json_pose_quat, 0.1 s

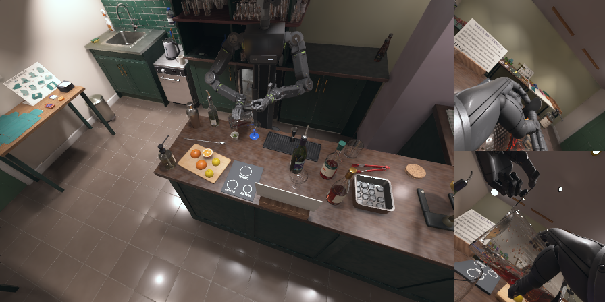R 615 -104 167, 86 10 -50, 51 -6 86, 81, tips 13 -10 103, 18 90 103, 4 90 106, -11 89 103, -23 88 85. L 600 -33 283, 19 -98 -5, -98 -19 -1, 8, tips 14 -24 91, 15 -52 91, 5 -37 57, -8 -35 51, -18 -34 46. Base. Camera 1604 98 1141, -59 -19 -79, -19 98 -10
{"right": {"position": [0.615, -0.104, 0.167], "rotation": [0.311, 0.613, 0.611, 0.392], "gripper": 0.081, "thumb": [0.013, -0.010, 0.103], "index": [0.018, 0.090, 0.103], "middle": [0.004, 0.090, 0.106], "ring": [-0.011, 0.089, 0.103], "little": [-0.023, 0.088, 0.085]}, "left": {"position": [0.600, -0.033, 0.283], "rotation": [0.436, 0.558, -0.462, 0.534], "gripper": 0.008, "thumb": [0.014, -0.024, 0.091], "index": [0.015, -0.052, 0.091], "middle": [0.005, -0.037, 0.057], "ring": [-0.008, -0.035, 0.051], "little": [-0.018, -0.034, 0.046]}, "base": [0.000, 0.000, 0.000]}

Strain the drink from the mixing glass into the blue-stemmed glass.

{"right": {"position": [0.614, -0.104, 0.171], "rotation": [0.320, 0.608, 0.614, 0.388], "gripper": 0.072, "thumb": [0.011, 0.027, 0.103], "index": [0.017, 0.062, 0.107], "middle": [0.004, 0.072, 0.107], "ring": [-0.009, 0.077, 0.105]}, "left": {"position": [0.600, -0.030, 0.283], "rotation": [0.442, 0.553, -0.456, 0.539], "gripper": 0.000, "thumb": [0.015, -0.027, 0.089], "index": [0.016, -0.049, 0.090], "middle": [0.005, -0.037, 0.056], "ring": [-0.008, -0.034, 0.050], "little": [-0.017, -0.034, 0.045]}}
